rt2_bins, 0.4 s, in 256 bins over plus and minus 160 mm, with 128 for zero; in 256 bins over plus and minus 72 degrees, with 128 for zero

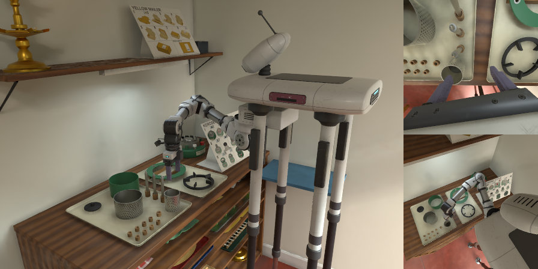R 468 284 1009, 2 -1 -100, 30 -95 2, 86. Base. Camera -401 1225 1613, 57 -76 -31, -80 -59 -2

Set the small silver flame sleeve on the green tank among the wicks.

0 102 166 102 129 129 138 56 128 128 128
